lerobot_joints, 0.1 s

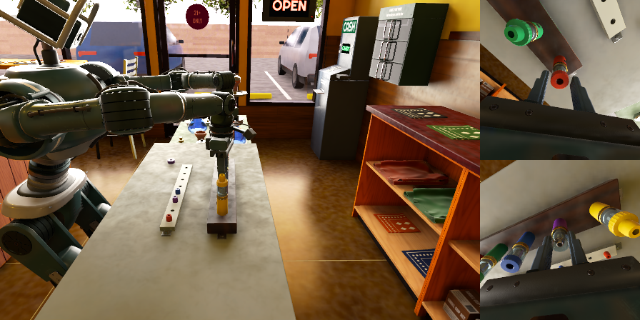R joints 102 23 -104 85 -79 81 -110, 505 -82 119, 1 0 -100, -17 -98 0, 27. L joints 89 37 -82 90 89 -97 -87, 503 175 141, 0 0 -100, -64 77 0, 38. Torso joints 377. Base. Camera 530 -881 506, 3 92 -40, 100 -2 2
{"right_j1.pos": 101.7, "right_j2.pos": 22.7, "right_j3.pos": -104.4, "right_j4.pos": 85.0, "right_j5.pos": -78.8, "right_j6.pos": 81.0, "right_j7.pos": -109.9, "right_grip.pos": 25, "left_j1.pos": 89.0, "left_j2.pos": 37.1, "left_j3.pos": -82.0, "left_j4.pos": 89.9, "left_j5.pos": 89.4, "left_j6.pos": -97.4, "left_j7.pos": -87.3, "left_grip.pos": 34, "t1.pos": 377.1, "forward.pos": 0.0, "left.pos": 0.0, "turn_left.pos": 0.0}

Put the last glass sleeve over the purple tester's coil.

{"right_j1.pos": 100.6, "right_j2.pos": 22.6, "right_j3.pos": -104.9, "right_j4.pos": 84.9, "right_j5.pos": -79.3, "right_j6.pos": 80.0, "right_j7.pos": -110.0, "right_grip.pos": 19, "left_j1.pos": 88.3, "left_j2.pos": 36.8, "left_j3.pos": -81.0, "left_j4.pos": 89.6, "left_j5.pos": 88.8, "left_j6.pos": -98.0, "left_j7.pos": -59.5, "left_grip.pos": 34, "t1.pos": 376.1, "forward.pos": -0.1, "left.pos": -0.1, "turn_left.pos": 0.0}
